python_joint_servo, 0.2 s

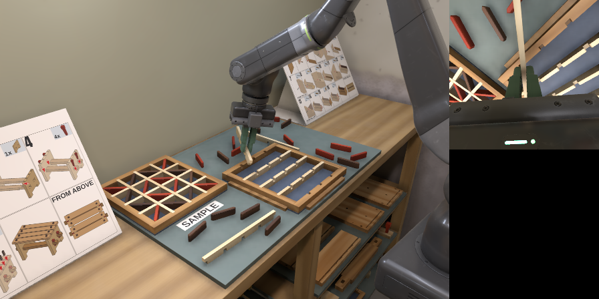R joints -13 40 82 8 52 43, 597 79 85, 8 13 -99, -56 -81 -15, 7. Torso joints 487. Base. Camera -85 767 575, 66 -59 -46, -67 -74 -1
arm.servo_j([-0.222, 0.706, 1.424, 0.133, 0.903, 0.752])
arm.gripper.move(0.007)
torso.move(0.487)
base.move(0.000, 0.000, 0.000)

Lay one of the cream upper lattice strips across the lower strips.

arm.servo_j([-0.249, 0.647, 1.531, 0.115, 0.893, 0.621])
arm.gripper.move(0.000)
